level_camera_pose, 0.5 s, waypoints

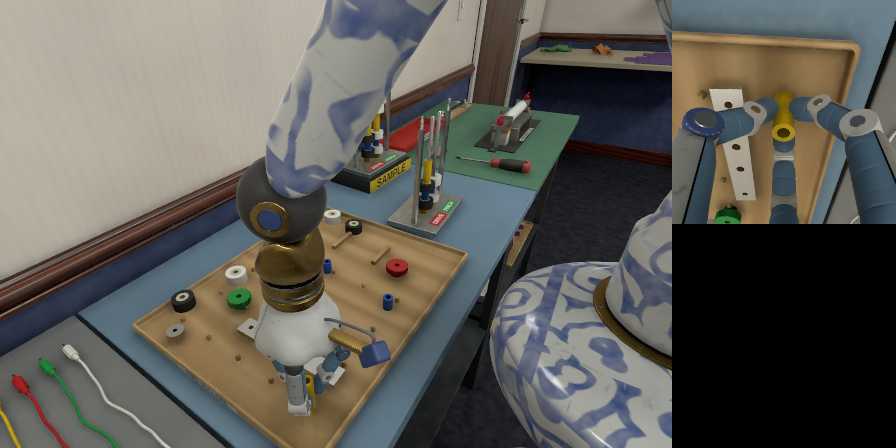R -49 398 281, 1 100 0, -89 0 -45, 10, tips 0 -14 146, 12 6 146, -11 6 146. Base. Camera 1220, -2 52 85, 100 4 0
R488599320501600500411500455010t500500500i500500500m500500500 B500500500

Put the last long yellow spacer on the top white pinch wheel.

R494585332500600500411500454000t500508496i490494494m510494494
